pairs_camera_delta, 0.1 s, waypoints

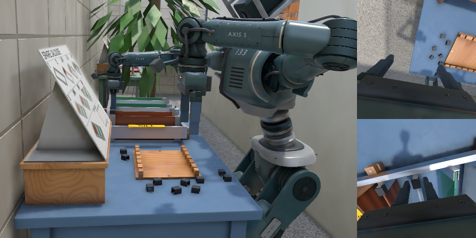R -288 -55 1558, -5 97 22, -16 -23 96, 34. L 24 9 827, -5 98 21, -16 -22 96, 110. Base. Camera 417, 5 -97 -22

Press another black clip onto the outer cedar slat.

R: position x=+9 y=-45 z=-24 rotation rx=+0.2 ry=+0.0 rz=-0.1 | L: position x=+0 y=+0 z=+1 rotation rx=+0.6 ry=-0.1 rz=+0.4 | base forward=+0 left=+0 turn_left=+0.0
